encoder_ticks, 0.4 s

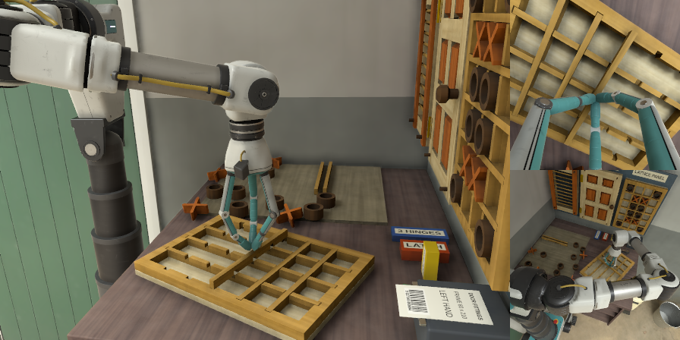R joints 90 72 -103 97 -92 76 54, 470 -385 62, 0 0 -100, -88 48 0, 0, tips 0 -5 200, 6 4 200, -6 4 200. Torso joints 443. Base. Camera 599 -1120 458, -15 93 -32, 99 14 -4
3067,2865,873,3152,998,2916,2661,0,0,-5,200,6,4,200,-6,4,200,443,0,0,2048

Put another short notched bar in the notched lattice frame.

3055,2861,870,3147,993,2901,2662,0,0,2,197,-2,-2,197,0,0,197,443,0,0,2048
